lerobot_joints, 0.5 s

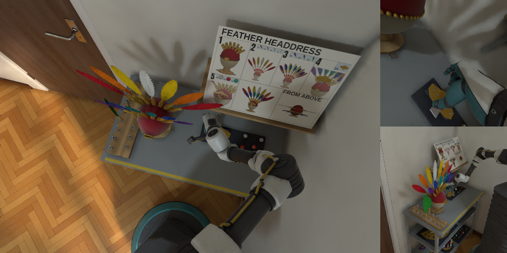R joints -57 72 90 -8 -30 114, 229 -615 80, -2 -7 -100, 71 -70 4, 54, tips 15 -1 124, 15 93 125, 7 43 74, -10 40 66, -21 39 60. Torso joints 449. Base. Camera 115 -297 1171, 16 -23 -96, -80 -60 1
{"j1.pos": -56.5, "j2.pos": 71.6, "j3.pos": 90.4, "j4.pos": -8.3, "j5.pos": -29.9, "j6.pos": 114.4, "grip.pos": 56, "thumb_x.pos": 15.1, "thumb_y.pos": -0.5, "thumb_z.pos": 124.4, "index_x.pos": 15.4, "index_y.pos": 93.5, "index_z.pos": 125.5, "middle_x.pos": 6.6, "middle_y.pos": 43.3, "middle_z.pos": 73.9, "ring_x.pos": -10.1, "ring_y.pos": 40.0, "ring_z.pos": 66.0, "little_x.pos": -21.2, "little_y.pos": 38.9, "little_z.pos": 59.5, "t1.pos": 448.8, "forward.pos": 0.0, "left.pos": 0.0, "turn_left.pos": 0.0}

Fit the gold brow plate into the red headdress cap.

{"j1.pos": -54.9, "j2.pos": 70.1, "j3.pos": 89.6, "j4.pos": -6.1, "j5.pos": -30.1, "j6.pos": 106.9, "grip.pos": 56, "thumb_x.pos": 15.2, "thumb_y.pos": -0.7, "thumb_z.pos": 124.3, "index_x.pos": 15.5, "index_y.pos": 93.6, "index_z.pos": 125.5, "middle_x.pos": 6.6, "middle_y.pos": 43.4, "middle_z.pos": 73.1, "ring_x.pos": -10.2, "ring_y.pos": 40.1, "ring_z.pos": 65.4, "little_x.pos": -21.0, "little_y.pos": 39.5, "little_z.pos": 58.7, "t1.pos": 448.8, "forward.pos": 0.0, "left.pos": 0.0, "turn_left.pos": 0.0}
